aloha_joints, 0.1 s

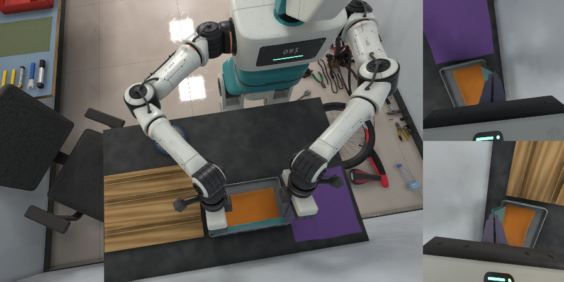R joints 101 49 -90 83 -97 77 -55, 631 -305 173, 44 3 -90, -90 1 -44, 2. L joints 110 -13 -111 45 -78 70 -33, 633 -91 171, 43 -4 -90, 90 -1 43, 2. Torso joints 369. Base. Camera 604 -306 939, -32 2 -95, 15 99 -3
[1.926, -0.230, -1.939, 0.794, -1.361, 1.228, -0.579, 0.02, 1.766, 0.860, -1.573, 1.452, -1.692, 1.339, -0.962, 0.02, 0.369, 0.000, 0.000, 0.000]

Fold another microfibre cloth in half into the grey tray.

[1.914, -0.227, -1.948, 0.807, -1.372, 1.213, -0.565, 0.01, 1.748, 0.866, -1.578, 1.462, -1.704, 1.320, -0.954, 0.00, 0.369, 0.000, 0.000, 0.000]
